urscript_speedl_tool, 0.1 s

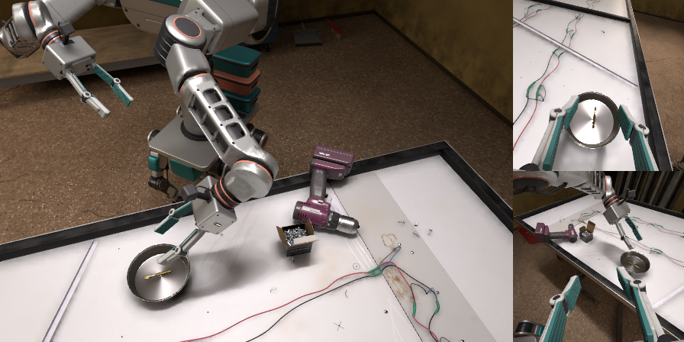R -344 541 717, 68 57 -47, -44 -19 -88, 66. L -196 689 420, -74 64 -20, -27 0 96, 70. Camera 844, 0 74 68, 100 -1 0

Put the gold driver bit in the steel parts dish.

speedl(in_tool([0.000, 0.000, 0.000, 0.00, 0.00, 0.00]), a=5) # right
rq_move(137) # right
speedl(in_tool([0.000, 0.000, 0.000, 0.00, 0.00, 0.00]), a=5) # left
rq_move(131) # left
